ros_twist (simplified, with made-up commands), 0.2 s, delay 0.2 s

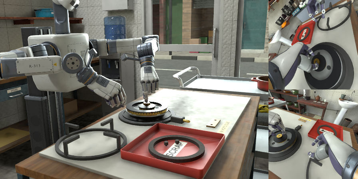R 464 -265 125, 1 50 -87, 100 -3 0, 16, tips 15 25 125, 15 68 125, 6 44 74, -10 40 66, -21 39 59. L 500 -57 96, 0 0 -100, -43 90 0, 20, tips 15 -22 124, 15 -71 125, 6 -44 74, -10 -40 66, -21 -39 60. Base. Camera 895 -1125 406, -38 90 -23, 92 38 -3

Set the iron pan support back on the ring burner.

right_twist: {linear: {x: -0.059, y: -0.214, z: -0.030}, angular: {x: -0.13, y: 0.02, z: -0.14}}
right_gripper: {position: 0.016}
right_thumb: {thumb_x: 0.000, thumb_y: 0.000, thumb_z: 0.000}
right_index: {index_x: 0.000, index_y: 0.000, index_z: 0.000}
right_middle: {middle_x: 0.000, middle_y: 0.000, middle_z: 0.000}
right_ring: {ring_x: 0.000, ring_y: 0.000, ring_z: 0.000}
right_little: {little_x: 0.000, little_y: 0.000, little_z: 0.000}
left_twist: {linear: {x: -0.045, y: -0.147, z: -0.004}, angular: {x: -0.18, y: 0.17, z: 0.67}}
left_gripper: {position: 0.003}
left_thumb: {thumb_x: 0.001, thumb_y: -0.012, thumb_z: -0.003}
left_index: {index_x: 0.003, index_y: 0.013, index_z: -0.003}
left_middle: {middle_x: 0.000, middle_y: 0.000, middle_z: 0.000}
left_ring: {ring_x: 0.000, ring_y: 0.000, ring_z: 0.000}
left_little: {little_x: 0.000, little_y: 0.000, little_z: 0.000}
cmd_vel: {linear: {x: 0.000, y: 0.000}, angular: {z: 0.00}}
